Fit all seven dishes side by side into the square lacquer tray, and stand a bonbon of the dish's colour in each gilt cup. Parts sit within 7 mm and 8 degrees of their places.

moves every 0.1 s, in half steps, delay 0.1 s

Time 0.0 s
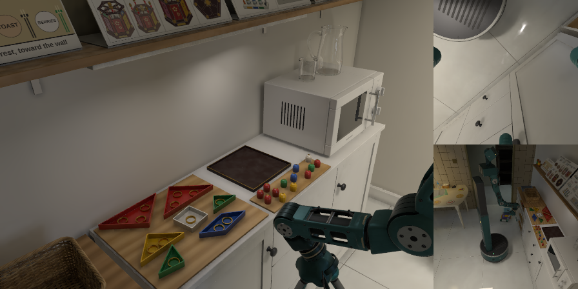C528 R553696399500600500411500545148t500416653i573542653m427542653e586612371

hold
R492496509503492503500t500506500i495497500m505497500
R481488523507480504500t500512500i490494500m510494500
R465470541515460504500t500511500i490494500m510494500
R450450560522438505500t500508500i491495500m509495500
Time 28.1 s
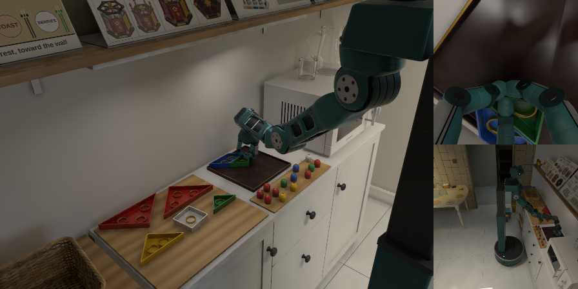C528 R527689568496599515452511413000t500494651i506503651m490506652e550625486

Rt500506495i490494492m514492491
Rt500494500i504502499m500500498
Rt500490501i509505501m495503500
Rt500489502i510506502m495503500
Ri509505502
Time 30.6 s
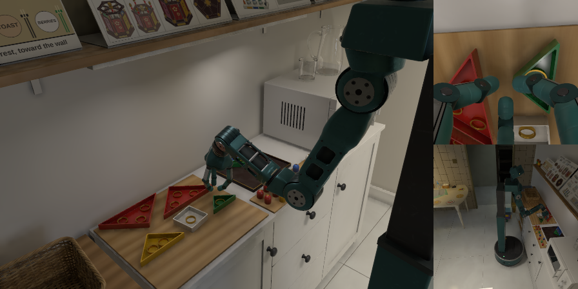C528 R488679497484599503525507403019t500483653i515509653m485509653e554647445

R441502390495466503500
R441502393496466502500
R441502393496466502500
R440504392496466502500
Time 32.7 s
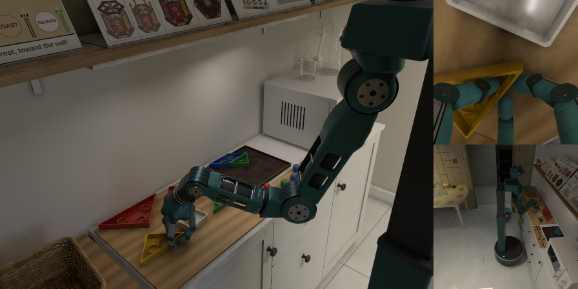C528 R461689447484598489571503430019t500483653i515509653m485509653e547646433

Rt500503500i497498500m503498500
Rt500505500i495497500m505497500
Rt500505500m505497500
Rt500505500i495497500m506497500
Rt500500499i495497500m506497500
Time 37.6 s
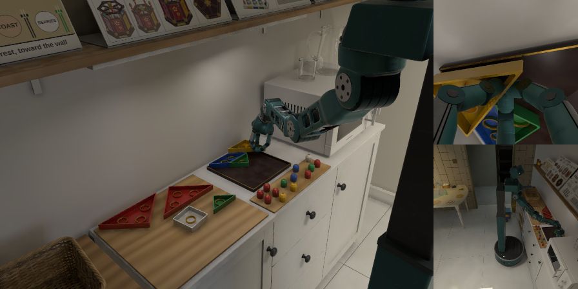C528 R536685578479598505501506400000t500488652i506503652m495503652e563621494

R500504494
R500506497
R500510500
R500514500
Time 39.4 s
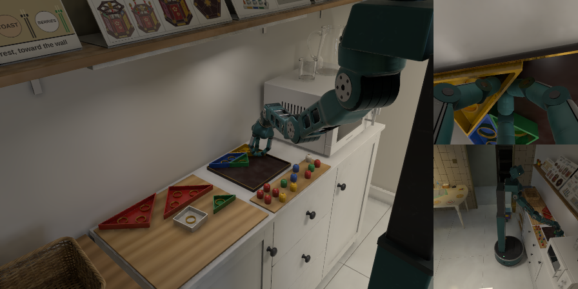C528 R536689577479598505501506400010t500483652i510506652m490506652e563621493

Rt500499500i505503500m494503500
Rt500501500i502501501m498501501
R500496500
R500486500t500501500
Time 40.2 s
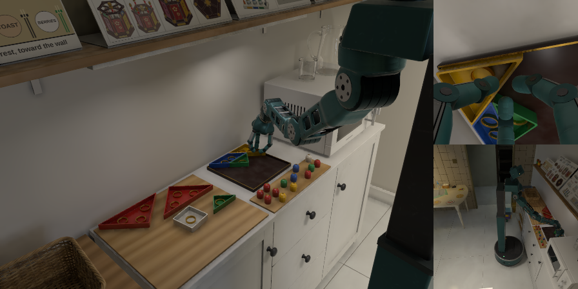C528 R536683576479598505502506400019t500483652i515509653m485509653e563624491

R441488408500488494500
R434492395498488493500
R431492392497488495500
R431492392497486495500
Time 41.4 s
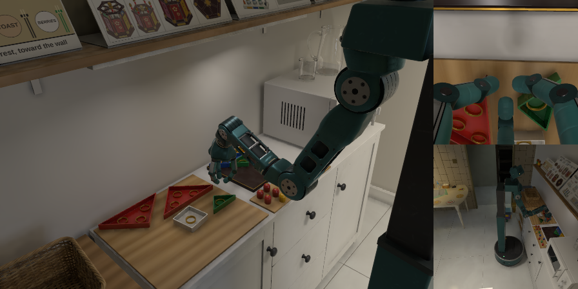C528 R493679508493600499530501405019t500483652i515509653m485509653e550644452

R434504395497488495500
R436504399498488496500
R447504416498490496500
R464504441498492496500
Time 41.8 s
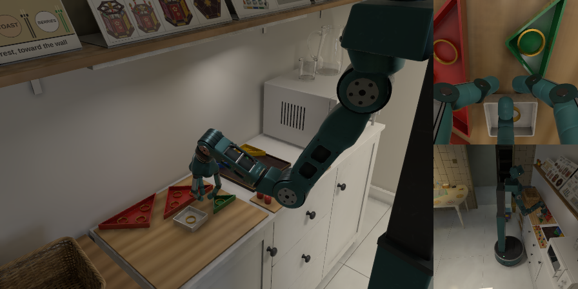C528 R480680487497600498538499407019t500483652i515509653m485509653e545644445

R479502469
R492500488
hold
hold
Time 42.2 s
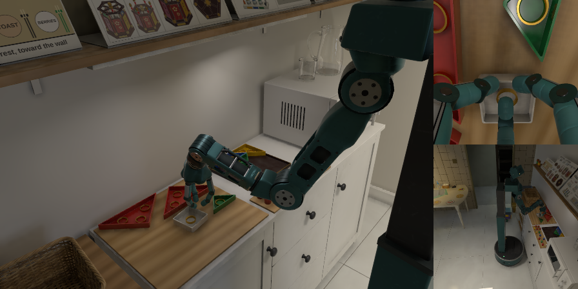C528 R477680482498600497540498408019t500483652i515509653m485509653e543643444

hold
R503522500
R504540501500498500500
R503542500
R500530500
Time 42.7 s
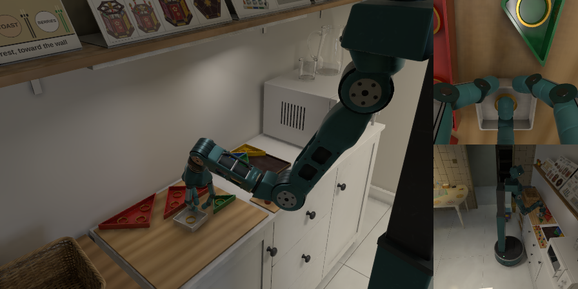C528 R478686482498600497540498409019t500483652i515509653m485509653e545644443

R500516500
hold
hold
hold
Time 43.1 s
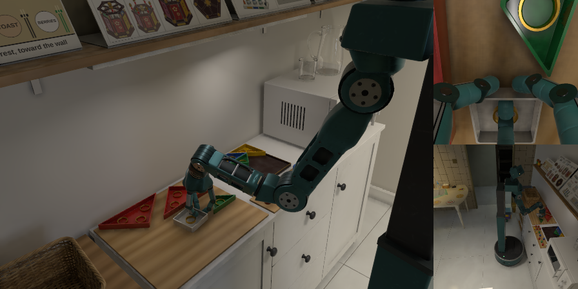C528 R478689482498600497540498409019t500483652i515509653m485509653e546645443

Rt500505500i495497500m505497500
hold
Rt500505500i495497499m505497499
Rt500505500i495497499m501499499
Rt500505500i495497500
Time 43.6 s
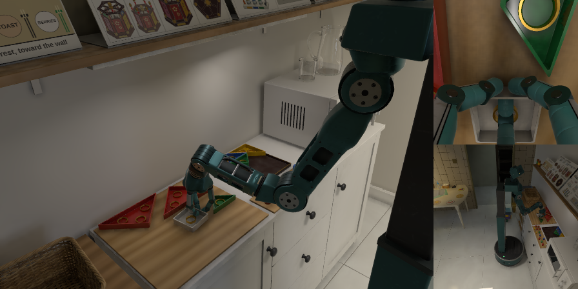C528 R478689482498600497540498409008t500489653i510506653m489507653e546645443

Rt500505500i500500499
Rt500506500i501501500
Rt500507496i490494494m511494494
Rt500514490i480488487m521488487
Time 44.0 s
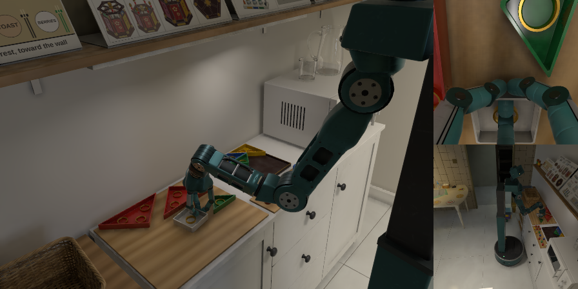C528 R478689482498600497540498409004t500493653i508505652m488507653e546645443

Rt500519486i474485480m527484480
R500494500t500516489i478487484m523487484
R500486500t500512492i483490488m518489488
R500476500
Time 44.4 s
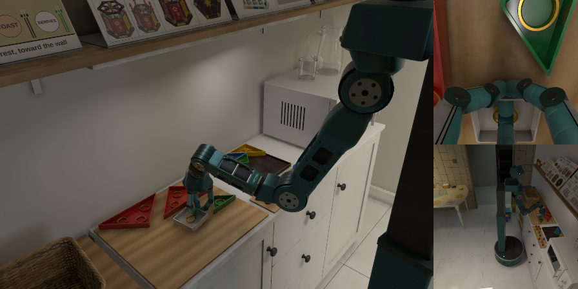C528 R478687482498600497540498409000t500493651i506503651m489506652e545644443

R500468500
R514456520500506500500
R543444552500516500500t500514492i482490487m520489487
R566446580500524500500t500516491i480488485m522487485
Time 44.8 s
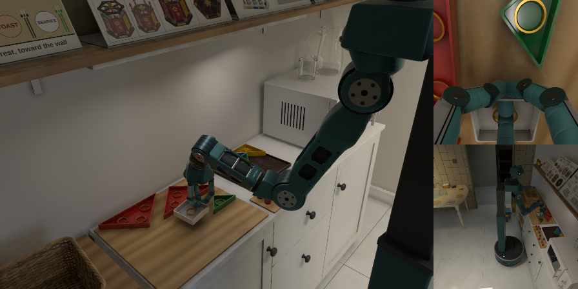C528 R482678487497600497535498406000t500493651i506503651m489506652e545644445

R578460594500528500500t500518489i477487482m524486482
R582474598498532499500t500519488i476486481m526485481
R582482598500532497500
R582488598501530498500t500518488
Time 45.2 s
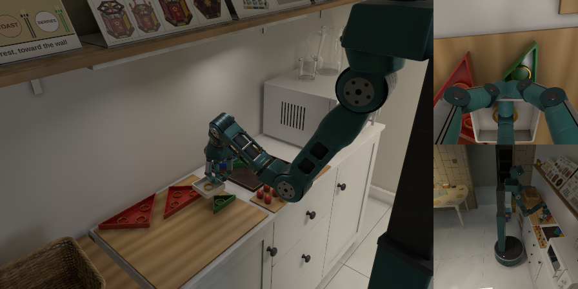C528 R499671508497600497513498401000t500494651i506503651m490506652e548643454

R581492600500530500500
R582496601500532500500
R584500599501532498500
R584502599501532498500
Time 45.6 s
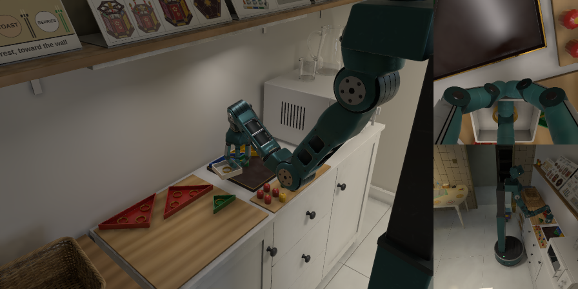C528 R517671530497600498490497401000t500494651i506503651m490506652e552640465

R582504598503530500500
R582510598503530500500
R582516598501532498500
R578522597501530498500
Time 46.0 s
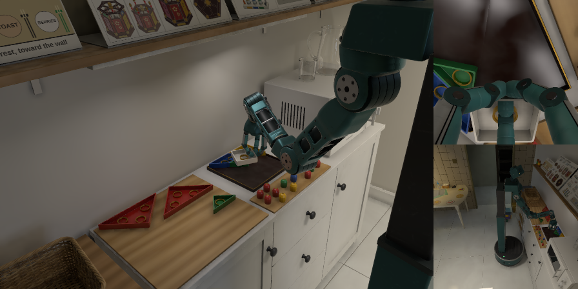C528 R536673551496600499467497406000t500494651i506503651m490506652e557634478

R573530590503528500500
R558534570503522500500
R533532541503514500500
R513524519
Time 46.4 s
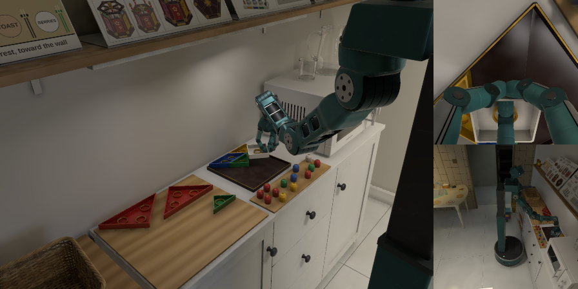C528 R548680566496600499452498412000t500494651i506503651m490506652e560627488

hold
Rt500516490i479488484m523487484
R498500499t500517489i477487483m524486483
Rt500518488i476486481m525485481
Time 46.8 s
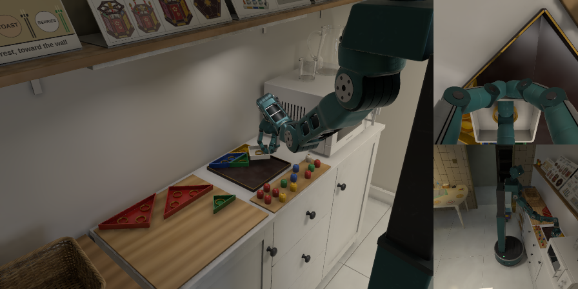C528 R549681567497600500452499413000t500494651i506503651m490506652e560626488

R500504500497500503500
R500510500496498507500
R500516500498498509500
R500522500
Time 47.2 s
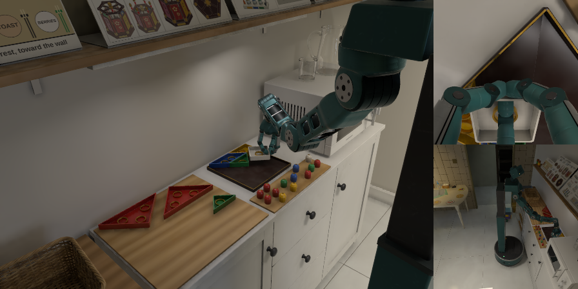C528 R548683567493600499452495412000t500494651i506503651m490506652e562626489

R498522499499500502500
R496514499
R496506499
R496504499
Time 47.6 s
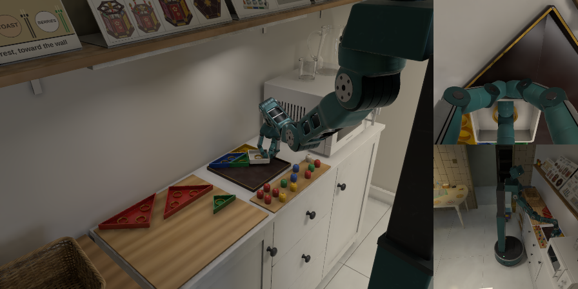C528 R548687567492600498452494412000t500494651i506503651m490506652e561626489

R498506499
R500510500
R502512501
R500512503
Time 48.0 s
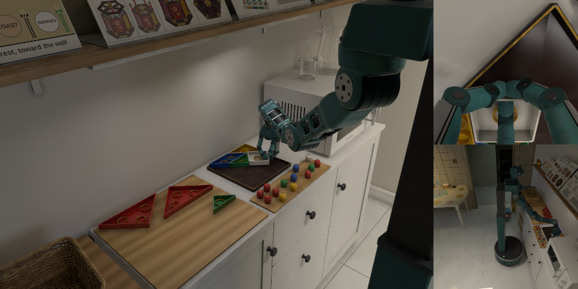C528 R548689567492600498453494412000t500494651i506503651m490506652e561626489

R500508503
R499502502
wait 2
Rt500516490i479488484m523487484
Rt500505496i490494493m513493492
Rt500494500i504502500m500500499
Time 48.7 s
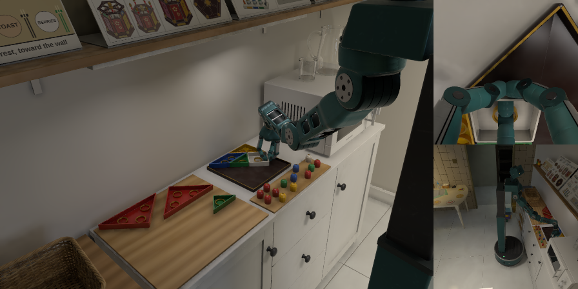C528 R548690567492600498452494412000t500493651i506503651m489506652e561625490

Rt500490501i509505501m496503500
Rt500491502i510506502m495503501
Rt500494501i508505502
Ri503502501m498501501
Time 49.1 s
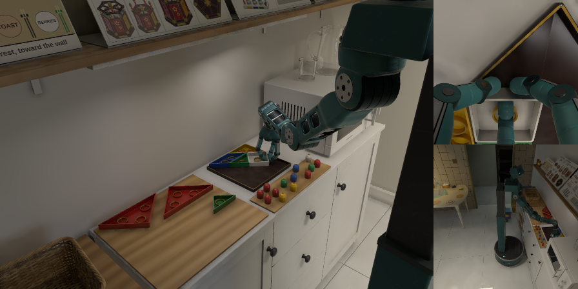C528 R548690567492600498452494412018t500483652i515509652m485508652e561625490

hold
R500496500i499499500
R500488500t500501500
R500476500
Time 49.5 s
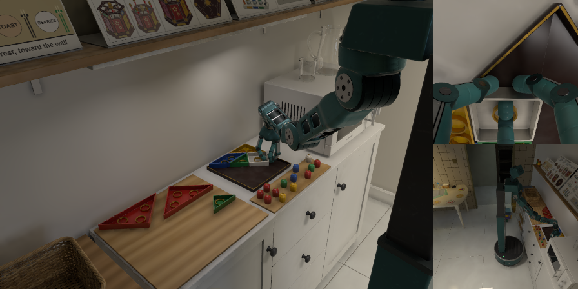C528 R548689567492600498452494412019t500482652i515509653m485509653e561625489

R500464500m501500500
R484466479500492500500
R455476441500478497500
R433486412498466496500
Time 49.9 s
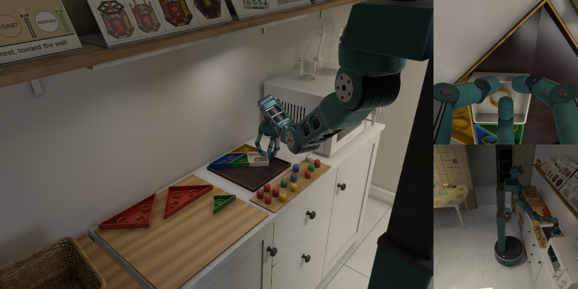C528 R543682562493600498459495409018t500483652i515509653m485509653e560630484

R425486400498462496500
R423488399500462497500
R423490399500462497500
R425492400500462497500
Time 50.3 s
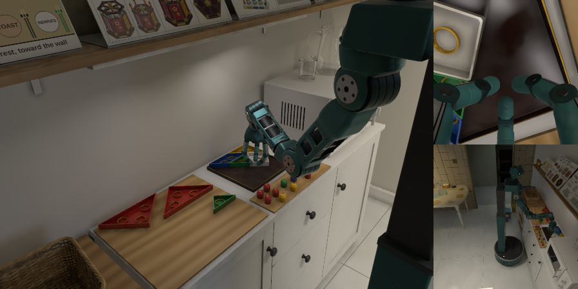C528 R527679540496600497486496401018t500483652i515509653m485509653e557640469

R425494400500460497500
R425496400500460497500
R423498399500462497500
R423500399500462497500
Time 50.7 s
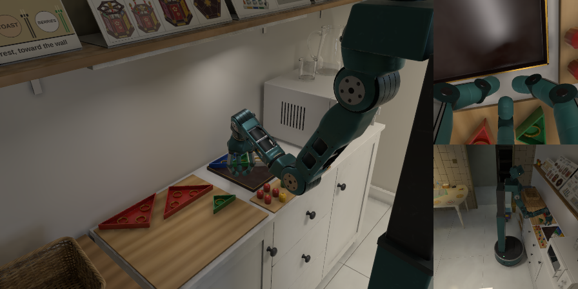C528 R511678518500600498515498401018t500483652i515509653m485509653e554644456

R425502400500462497500
R428504403501464498500
R430504407501464498500
R441504421501470498500
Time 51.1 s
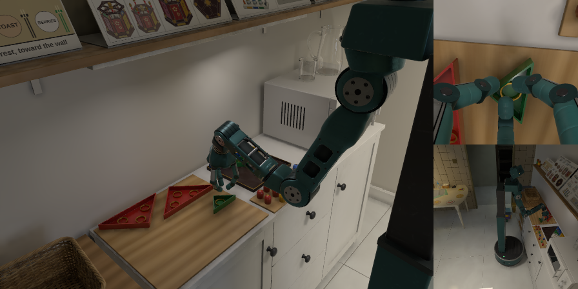C528 R497679500502600499538499408018t500483652i515509653m485509653e552646449

R460504445500480500500
R478502471499488502500
R491500489
hold
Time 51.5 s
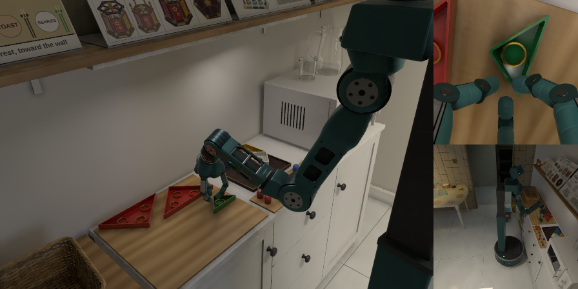C528 R489679489503600500551499414018t500483652i515509653m485509653e550646445

hold
R502520501498500499500
R500540500
R501542498
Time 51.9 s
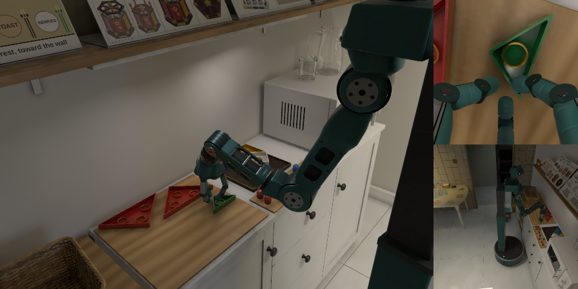C528 R489684489504600499551498414018t500483652i515509653m485509653e551646444

R500530500
R500516500
hold
hold
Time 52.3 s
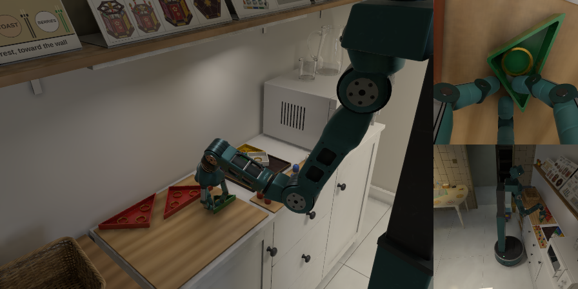C528 R489688489503600499551498414018t500483652i515508653m485509653e552647444

hold
hold
Rt500504500i496497500m505497500
hold
Rt500505500i495497500m505497499
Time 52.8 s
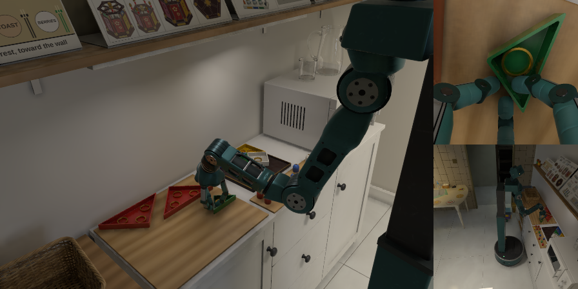C528 R489688489503600499551498414013t500485652i513507653m487507653e552647444

Rt500505500i495497499m505497499
Ri499500499m505497499
Rt500499500i500500499m505497500
Rm505497499
